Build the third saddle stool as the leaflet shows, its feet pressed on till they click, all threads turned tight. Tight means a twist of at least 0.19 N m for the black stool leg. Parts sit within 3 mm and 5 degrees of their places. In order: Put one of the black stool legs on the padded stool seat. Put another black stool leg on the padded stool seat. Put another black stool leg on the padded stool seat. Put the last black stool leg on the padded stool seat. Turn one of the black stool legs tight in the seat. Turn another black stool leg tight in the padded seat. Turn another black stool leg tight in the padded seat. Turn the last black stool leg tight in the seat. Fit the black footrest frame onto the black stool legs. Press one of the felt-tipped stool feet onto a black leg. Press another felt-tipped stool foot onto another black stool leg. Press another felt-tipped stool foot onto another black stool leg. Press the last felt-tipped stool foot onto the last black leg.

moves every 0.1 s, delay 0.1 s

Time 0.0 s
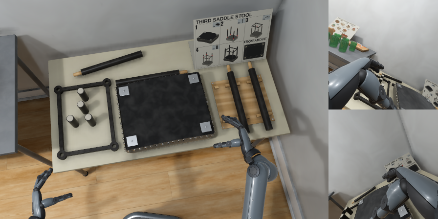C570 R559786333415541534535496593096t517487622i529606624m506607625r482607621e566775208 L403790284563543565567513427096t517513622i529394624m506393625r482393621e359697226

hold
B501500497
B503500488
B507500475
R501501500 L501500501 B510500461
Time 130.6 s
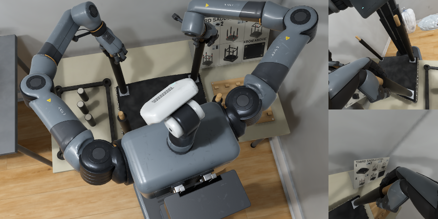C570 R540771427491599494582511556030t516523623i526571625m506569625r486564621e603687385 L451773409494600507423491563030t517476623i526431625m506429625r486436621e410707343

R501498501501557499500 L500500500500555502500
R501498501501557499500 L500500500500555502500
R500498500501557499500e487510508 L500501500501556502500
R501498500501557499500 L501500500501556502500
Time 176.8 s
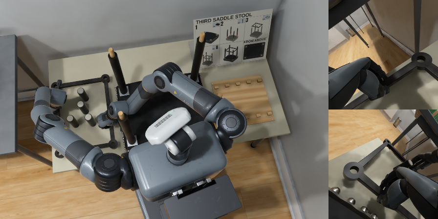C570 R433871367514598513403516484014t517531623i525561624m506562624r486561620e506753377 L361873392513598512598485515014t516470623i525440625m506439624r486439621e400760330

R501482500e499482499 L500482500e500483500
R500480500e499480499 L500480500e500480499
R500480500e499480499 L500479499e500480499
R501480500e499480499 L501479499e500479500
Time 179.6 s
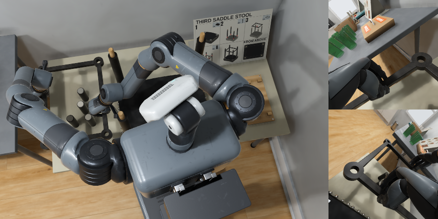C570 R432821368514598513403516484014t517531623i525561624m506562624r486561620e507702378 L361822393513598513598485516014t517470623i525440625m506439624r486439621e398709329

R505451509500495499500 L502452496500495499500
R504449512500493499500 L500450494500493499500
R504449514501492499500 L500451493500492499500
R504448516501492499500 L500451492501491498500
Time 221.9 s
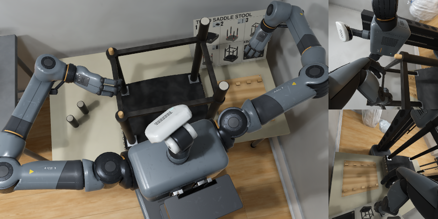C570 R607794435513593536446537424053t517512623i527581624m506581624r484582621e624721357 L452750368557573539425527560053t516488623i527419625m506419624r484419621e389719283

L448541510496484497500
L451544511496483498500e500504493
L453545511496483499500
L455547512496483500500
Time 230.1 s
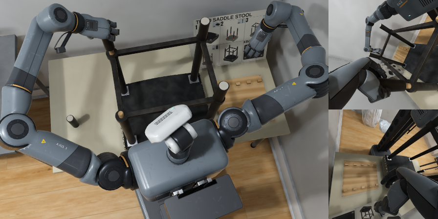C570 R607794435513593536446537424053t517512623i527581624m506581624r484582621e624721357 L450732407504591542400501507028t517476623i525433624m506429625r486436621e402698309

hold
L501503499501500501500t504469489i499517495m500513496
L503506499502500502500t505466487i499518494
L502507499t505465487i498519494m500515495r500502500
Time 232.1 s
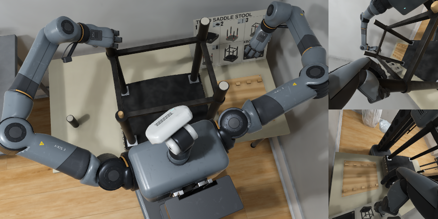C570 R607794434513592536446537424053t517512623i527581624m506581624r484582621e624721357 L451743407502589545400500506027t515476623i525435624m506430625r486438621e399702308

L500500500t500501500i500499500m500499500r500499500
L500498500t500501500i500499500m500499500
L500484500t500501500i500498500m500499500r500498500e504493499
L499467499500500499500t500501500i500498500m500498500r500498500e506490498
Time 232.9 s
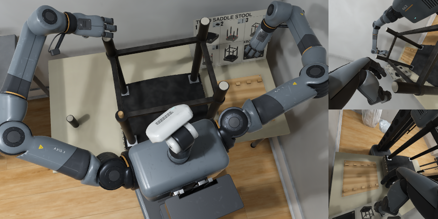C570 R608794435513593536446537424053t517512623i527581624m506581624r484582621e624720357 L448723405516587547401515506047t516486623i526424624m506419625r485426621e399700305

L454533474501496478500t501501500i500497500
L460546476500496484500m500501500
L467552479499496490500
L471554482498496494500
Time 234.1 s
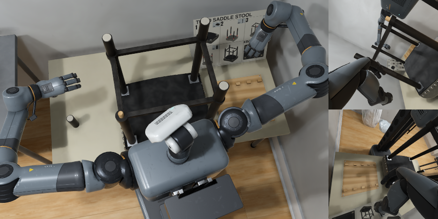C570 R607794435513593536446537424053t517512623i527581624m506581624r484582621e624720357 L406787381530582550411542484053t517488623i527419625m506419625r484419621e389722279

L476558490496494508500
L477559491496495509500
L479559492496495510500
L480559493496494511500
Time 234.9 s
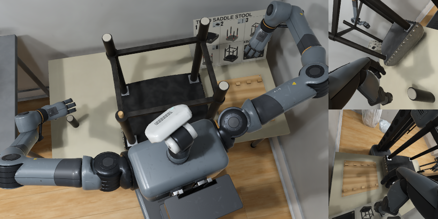C570 R607794435513593536446537424053t517512623i527581624m506581624r484582621e624720357 L387839374498591542407514465053t517488623i527419625m506419625r484419621e386735289

L494534499496497509500
L498524500497497507500
L499513500499498505500
L500506499
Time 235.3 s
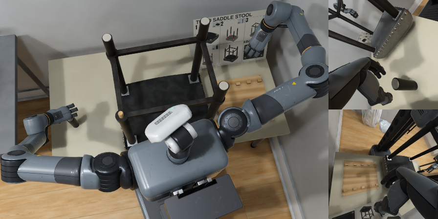C570 R607794435513593536446537424053t517512623i527581624m506581624r484582621e624720357 L384853373484591537408500461053t517488623i527419625m506419625r484419621e386742293

L500502500
hold
hold
L500500500
hold
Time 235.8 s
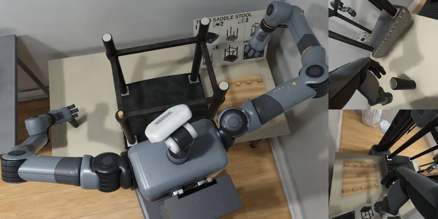C570 R607794435513593536446537424053t517512623i527581624m506581624r484582621e624720357 L384854373484591538408500461053t517488623i527419625m506419625r484419621e386742293

hold
L500505499
L501511498
L501516497
L500519497500501500500t500496500i500503500m500503500r500503500e501511508
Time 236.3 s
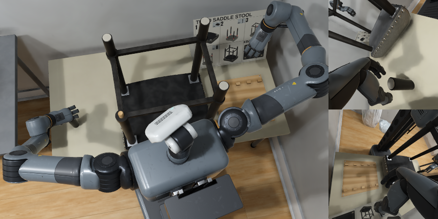C570 R607794435513593536446537424053t517512623i527581624m506581624r484582621e624720357 L384858372484591538408500461053t517488623i527419625m506419625r484419621e386745294

L500520497t500495500i500502500m500501500
L501518499t501489500i500505500m500503500r501506500
L500516499t500497500m500504500
L500514500t500497500i500505500m500505500r501506500
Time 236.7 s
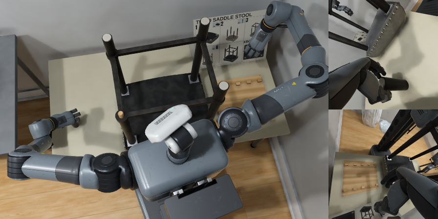C570 R607794435513593536446537424053t517512623i527581624m506581624r484582621e624721357 L384866372485591538408500462041t517480623i526423625m506422625r485424621e386751297

L500508500t500497500i500505500m500505500r501506499
Lt500497500i500505500m500505500r501506499
Lt500497500i500505500m500505500r500506500
Lt500496500i500505500m500502500
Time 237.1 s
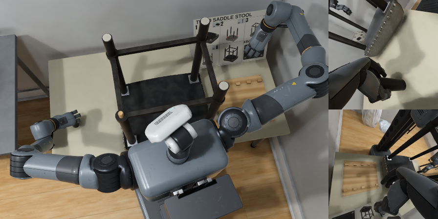C570 R607794435513593536446537424053t517512623i527581624m506581624r484582621e624721357 L384868372484591538408500462034t517479624i526429625m506427625r485431621e387753298

Lt500501500i500505500m500499500r500505500
Lt500497499i500502499m500502499r500502500
Lt501487497i500506498m500505498
Lt501482496i499507498m500506499
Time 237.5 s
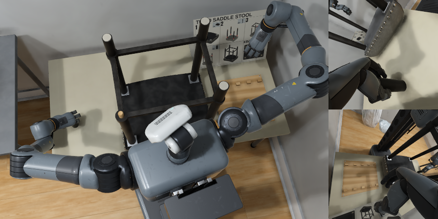C570 R607794435513593536446537424053t517512623i527581624m506581624r484582621e624721357 L384868372484591538408500462032t517479623i525432624m506428624r486435621e387753298

L500497500
L500493500i499508499m500506499r500501500
L500487500i499509498m500508498
L500482500
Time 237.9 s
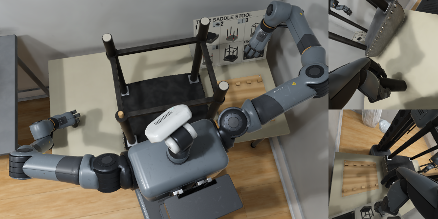C570 R607794435513593536446537424053t517512623i527581624m506581624r484582621e624721357 L384865372484591538408500462029t517476623i525432625m506428625r486436621e386750297

L501480499t502484496
L500482500t502482495i499510497
L500489500t502479495i499511497m500509497
Lt502478494i499512497
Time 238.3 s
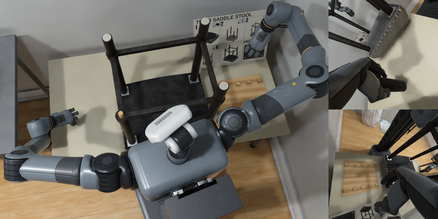C570 R607794435513593536446537424053t517512623i527581624m506581624r484582621e624721357 L384858372484591538408500462029t517476623i525432624m506428625r486436621e386745294

hold
hold
L503483498499506499500
L508465496498513499500
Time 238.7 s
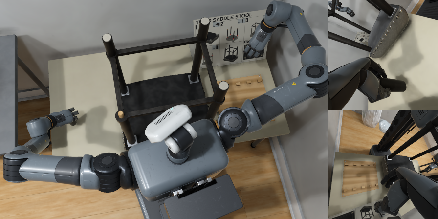C570 R607794435513593536446537424053t517512623i527581624m506581624r484582621e624721357 L385858371485591538407500463029t517475623i525432625m506428625r486436621e386745294

L515451494498517499500
L522443491498519499500
L525439489499519499500e503473476
L527439488498519499500e504479475
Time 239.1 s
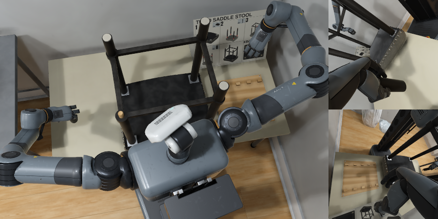C570 R607794435513593535446537424053t517512623i527581624m506581624r484582621e624721357 L392836369495592538401500487029t516475623i525432625m506428625r486436621e386733290

L528440488498519499500
L529440489499519499500
L531440488499519499500
L532440488499518500500
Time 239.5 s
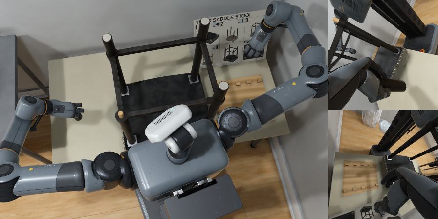C570 R607794435513593535446537424053t517512623i527581624m506581624r484582621e624720357 L404810364506593537401501515029t516475623i525432625m506428625r486436621e388724279

L532441488499518500500
L533442488499518499500t504479494m500510497
L534443487499518499500
L534443487499518499500
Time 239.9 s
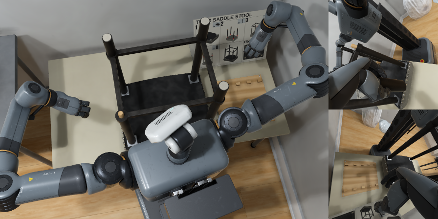C570 R607794435513593536446537424053t517512623i527581624m506581624r484582621e624720357 L418785358516593533408501540029t517476623i525432625m506428625r486436621e391720272

L535443487499519499500
L536444487500519498500
L537445487500519498500
L538445487500520499500e501486516
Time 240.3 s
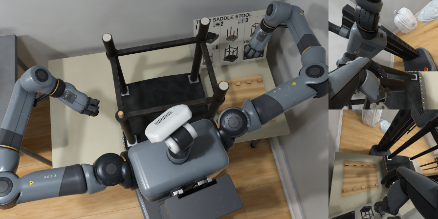C570 R607794435513593536446537424053t517512623i527581624m506581624r484582621e624720357 L436757352527593527425502566029t518476623i525432625m506429625r486436621e391716274

L539448487500521498500e502483520
L540450487500521498500
L537458487500521498500
L533467489500520497500
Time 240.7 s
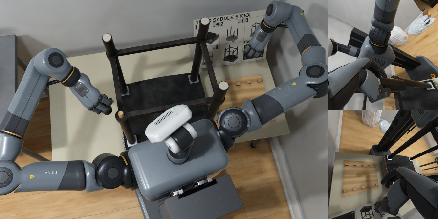C570 R607794435513593536446537424053t517512623i527581624m506581624r484582621e624720357 L451738347534592519446503584029t518476623i525432625m506429625r486436621e392711281

L524483492500519497500t501479494
L515497496501516497500
L507502498501510498500
L503502499
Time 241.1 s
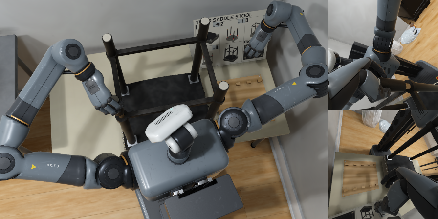C570 R607794435513593535446537424053t517512623i527581624m506581624r484582621e624720357 L461732343542590509470504595028t517475623i525432625m506428625r486436621e394706291

L502501499
hold
hold
L501500500
hold
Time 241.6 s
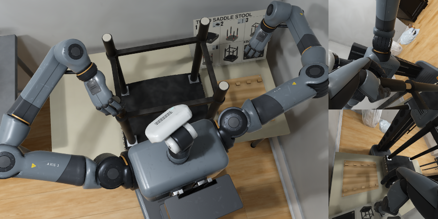C570 R607794435513593536446537424053t517512623i527581624m506581624r484582621e624720357 L461732343542590509471504596028t517475623i525432625m506428625r486436621e394706292

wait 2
L500502499t503470489i499517494m500513495
L500505499t504468488i499518494
L500506500500500501500t504466487i498520493m500515494r500501500
L500506500r500502500
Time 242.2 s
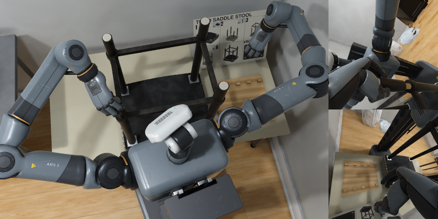C570 R607794435513593536446537424053t517512623i527581624m506581624r484582621e624720357 L462733343542590509471504596028t517475623i525433624m506428625r486436621e394706291

L500507500
L500508500
L499510500
L499511499r500505498
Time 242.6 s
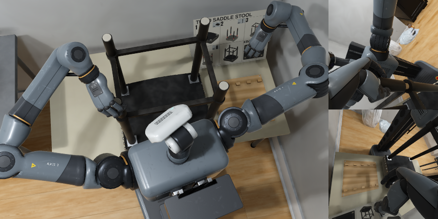C570 R607794435513593536446537424053t517512623i527581624m506581624r484582621e624720357 L462737343541591509471504596028t517475623i525433624m506428625r486437621e393707291

L500512499
L501512500
L501512500
L500511499e500500498
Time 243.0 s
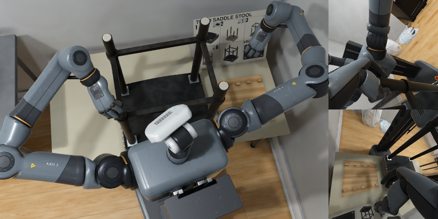C570 R607794435513593536446537424053t517512623i527581624m506581624r484582621e624720357 L461742343541591509471503596028t516475623i525433624m506429625r486438621e393708291

L500513500e500500498
L501516500t505465487m500513497
hold
L501513501
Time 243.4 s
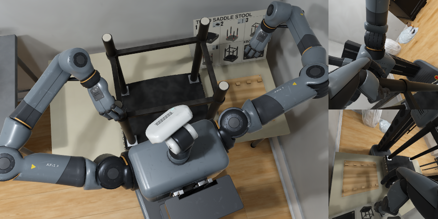C570 R607794435513592536446537424053t517512623i527581624m506581624r484582621e624720357 L461744343541590510470503595027t514476623i525435623m506429624r486438620e393708290

hold
hold
L500506500499500500500t503481495i499509497m500507498r500502499
L500502499t501500500i500501500m500501500r500501500
L500501499500500500500t500501500i500499500m500499500r500499500
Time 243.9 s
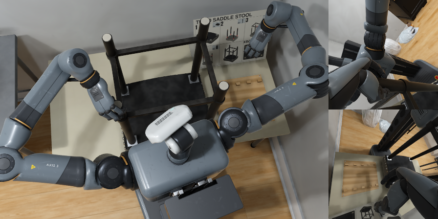C570 R607794435513593536446537424053t517512623i527581624m506581624r484582621e624721357 L461744343541590510470503595029t514477623i525434624m506429625r486438621e393708290

L500498500t500501500i500498500m500498500r500498500
L500485500t500501500i500498500m500498500r500497500
L499469500500499500500t500501500i500497500m500497500r500497500
L491457498504492499500t501508500i501491501m500492500r499491500
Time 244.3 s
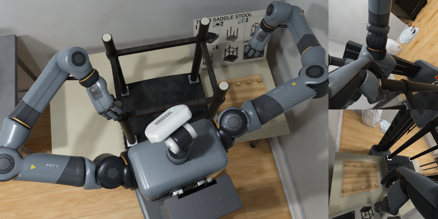C570 R607794435513593536446537424053t517512623i527581624m506581624r484582621e624721357 L461739343541590510470503595033t514479623i525432624m506426625r486435621e393708290

L480455498509484499500t502510500i501488501m500491500r499485500
L463471500509477500500t502507500m500495499r499488500
L450493504506473501500i500495500r499492500
L445512510502471502500i500498500
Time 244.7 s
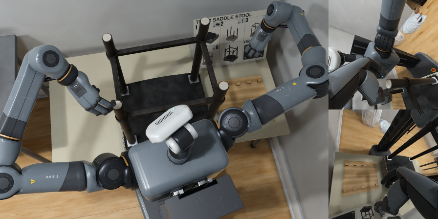C570 R607794435513593536446537424053t517512623i527581624m506581624r484582621e624721357 L446725344534588533441493581052t516488623i527420625m506419624r484420621e393711275

L447524514499472503500
L451532516498474504500i500499500
L454536517497475505500
L457540517496477505500
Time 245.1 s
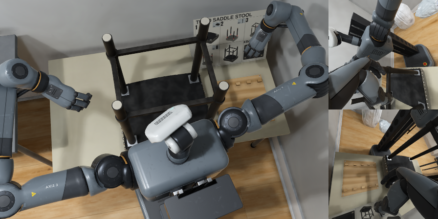C570 R607794435513593535446537424053t517512623i527581624m506581624r484582621e624721357 L426736350517590541417491555053t516488623i527419625m506419624r484419621e394716267

L460544518496478505500
L464547519497479505500
L469548519497481505500
L475546517497483506500
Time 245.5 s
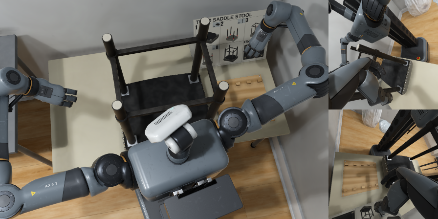C570 R607794435513593536446537424053t517512623i527581624m506581624r484582621e624721357 L408755358498593537404487526053t516488623i527419625m506419624r484419621e394718265

L481542516498485507500
L488535513498488507500
L493527509499490507500
L498515505
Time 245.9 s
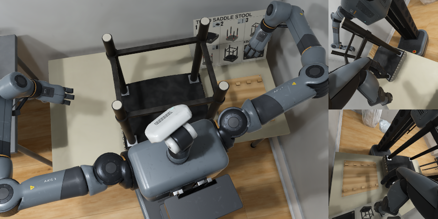C570 R607794435513593536446537424053t517512623i527581624m506581624r484582621e624721357 L400774364480593531403477505053t516488623i527419625m506419624r484419621e392719268

hold
L501500500500500500500
hold
hold
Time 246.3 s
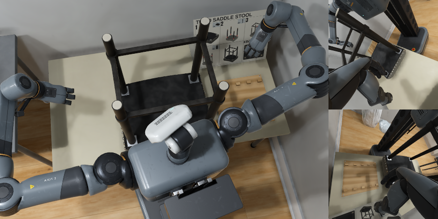C570 R607794435513593536446537424053t517512623i527581624m506581624r484582621e624721357 L400775364478593531403476503053t516488623i527419625m506419624r484419621e392719268

hold
hold
hold
hold
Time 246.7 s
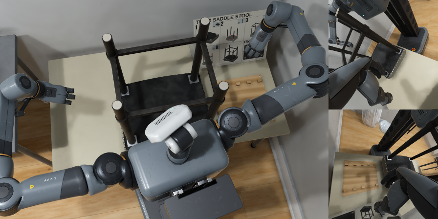C570 R607794435513593536446537424053t517512623i527581624m506581624r484582621e624721357 L400775364478593531403476503053t516488623i527419625m506419624r484419621e392719268

hold
hold
hold
hold
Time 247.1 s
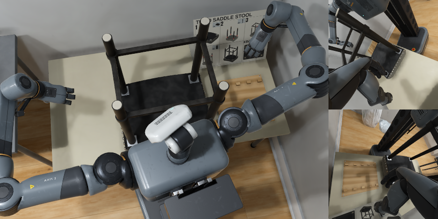C570 R607794435513593536446537424053t517512623i527581624m506581624r484582621e624721357 L400775364478593531403476503053t516488623i527419625m506419624r484419621e392719268

done
